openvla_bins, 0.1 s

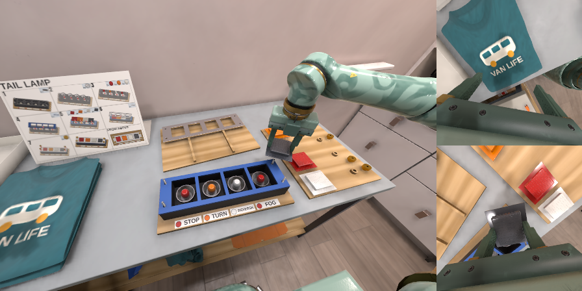R 199 -1 462, 1 69 72, 94 24 -24, 55. L -505 104 251, 0 70 72, 89 33 -31, 110. Base. Head -14 46. Camera 1245, 0 -70 -72

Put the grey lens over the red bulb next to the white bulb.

118 136 121 128 111 111 109 128 128 128 128 128 128 255 128 128 128 128 128
